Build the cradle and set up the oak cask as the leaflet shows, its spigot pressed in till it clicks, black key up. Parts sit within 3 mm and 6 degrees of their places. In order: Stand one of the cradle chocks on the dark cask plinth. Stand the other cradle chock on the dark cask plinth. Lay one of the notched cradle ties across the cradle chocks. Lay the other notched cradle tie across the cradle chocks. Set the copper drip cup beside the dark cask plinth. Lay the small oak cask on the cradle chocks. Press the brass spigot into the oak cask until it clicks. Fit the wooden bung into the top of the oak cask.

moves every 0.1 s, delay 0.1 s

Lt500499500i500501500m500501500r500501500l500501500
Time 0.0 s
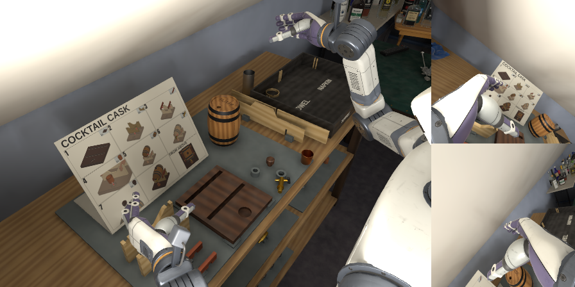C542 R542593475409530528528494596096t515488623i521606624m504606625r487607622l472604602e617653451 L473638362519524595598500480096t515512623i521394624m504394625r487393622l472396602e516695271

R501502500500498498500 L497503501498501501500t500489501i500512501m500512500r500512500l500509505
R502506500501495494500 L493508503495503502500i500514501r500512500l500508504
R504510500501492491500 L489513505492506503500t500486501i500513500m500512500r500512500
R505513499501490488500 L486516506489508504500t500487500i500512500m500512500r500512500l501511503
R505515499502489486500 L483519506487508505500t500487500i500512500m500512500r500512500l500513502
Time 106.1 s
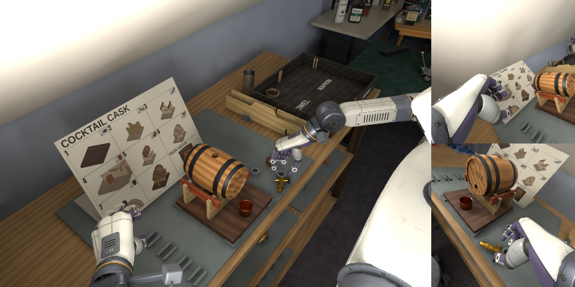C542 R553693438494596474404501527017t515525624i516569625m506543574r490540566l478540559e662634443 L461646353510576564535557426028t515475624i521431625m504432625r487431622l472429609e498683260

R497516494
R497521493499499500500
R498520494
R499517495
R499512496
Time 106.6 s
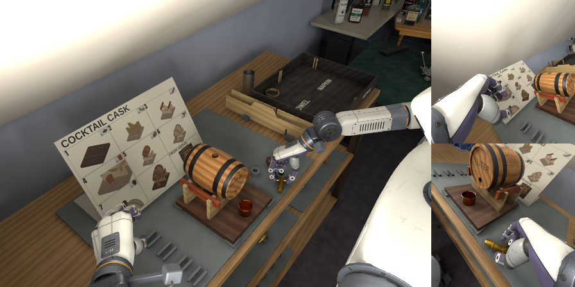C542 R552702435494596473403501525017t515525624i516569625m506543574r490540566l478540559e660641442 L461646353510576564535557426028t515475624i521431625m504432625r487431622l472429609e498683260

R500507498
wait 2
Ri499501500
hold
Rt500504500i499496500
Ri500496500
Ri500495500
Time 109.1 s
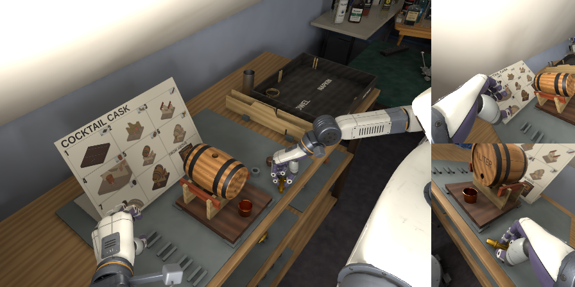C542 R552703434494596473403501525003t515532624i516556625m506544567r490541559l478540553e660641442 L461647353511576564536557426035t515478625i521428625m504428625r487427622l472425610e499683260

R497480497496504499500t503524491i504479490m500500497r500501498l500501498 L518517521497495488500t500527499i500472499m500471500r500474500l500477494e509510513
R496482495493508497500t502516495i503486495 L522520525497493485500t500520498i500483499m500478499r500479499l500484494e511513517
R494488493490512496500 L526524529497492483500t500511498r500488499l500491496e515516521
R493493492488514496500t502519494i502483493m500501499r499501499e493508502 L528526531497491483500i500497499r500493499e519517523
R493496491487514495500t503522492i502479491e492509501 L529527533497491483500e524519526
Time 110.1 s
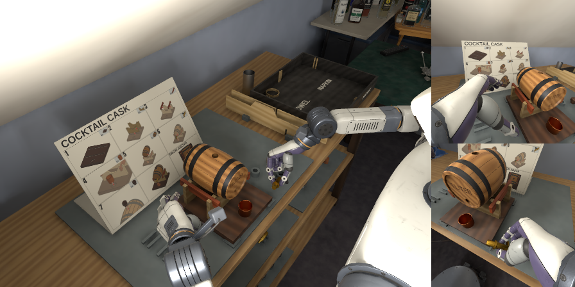C542 R546693426489582444421527555003t513533624i516557625m507545563r490543556l478542551e654647443 L489672383533569565577520440096t515512623i521394624m504394625r487393622l472396602e523699282

R493497490488514495500t507530486 L522521523502493491500e507501496
R493497490488515495500 L517516517502495493500e506501498
R494497490488514495500 L509509509501497496500e504501499
R494497491487514495500 L503503503
R494497490487514495500
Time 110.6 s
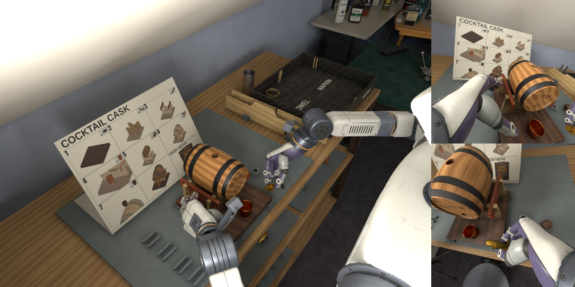C542 R542691421480570431440547565003t514534623i517557625m507545563r490543556l478542551e650652442 L498680392535563569585511448096t515512623i521394624m504394625r487393622l472396602e526699281

R493497490487514495500
R494497490488514495500
R494498490488514495500
R494498490487514495500 L500500500
R494497489487514495500t508530487i505472485
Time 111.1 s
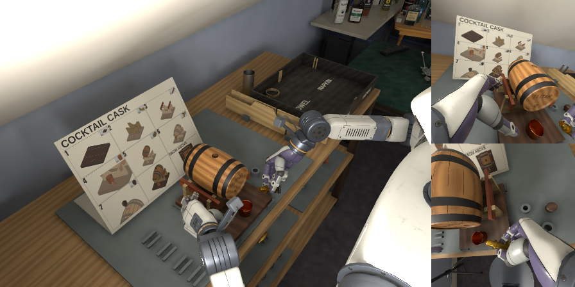C542 R539689415466555424462566565003t514534623i517557625m507545563r490543556l478542551e647657441 L498680392535563569585511448096t515512623i521394624m504394625r487393622l472396602e526699281

R494497489487514495500
R494497489487514495500
R494497489487514495500
R494497489487515495500
R494498489488514495500
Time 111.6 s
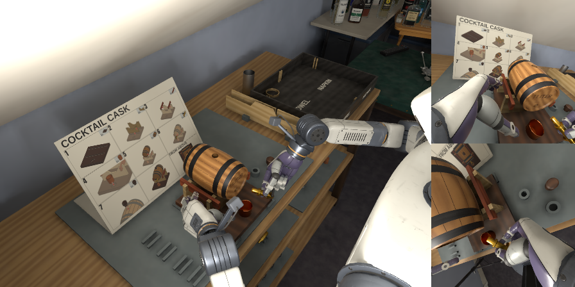C542 R535687410450540423484583554003t517533624i516557625m507545563r490543556l478542551e644662439 L498680392535563569585511448096t515512623i521394624m504394625r487393622l472396602e526699281

R494497489488514495500
R494497488488514496500
R494497488487514496500t503530486
R494497488487514495500
R494496489488514495500
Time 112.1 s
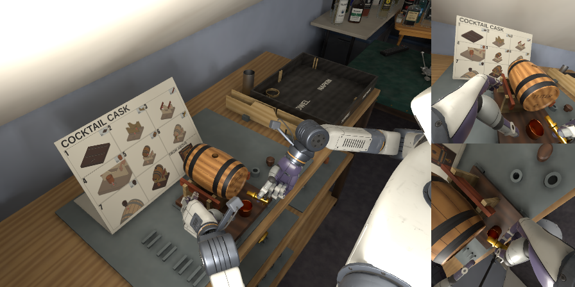C542 R531685404434528430503594535003t518533624i516557625m507545563r490543556l478542551e642667436 L498680392535563569585511448096t515512623i521394624m504394625r487393622l472396602e526699281

R493497492489513496500
R491498495490511496500t502530487i506471485
R488499502494507497500
R486499507497503499500
R490499507
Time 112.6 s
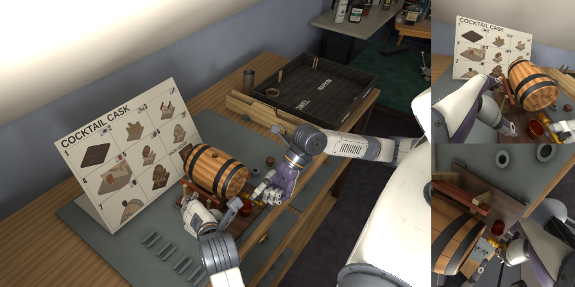C542 R526684402424522440514597518003t517533624i516558625m507545563r490543556l478542551e637672435 L498680392535563569585511448096t515512623i521394624m504394625r487393622l472396602e526699281

hold
hold
hold
hold
Rt501530487
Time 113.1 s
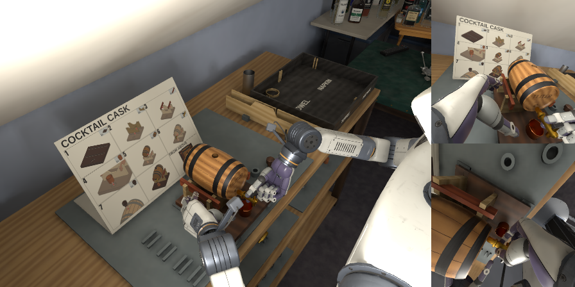C542 R524683404423522439514597518003t517533624i516557625m507545563r490543556l478542551e636672435 L498680392535563569585511448096t515512623i521394624m504394625r487393622l472396602e526699281

hold
hold
hold
hold
hold
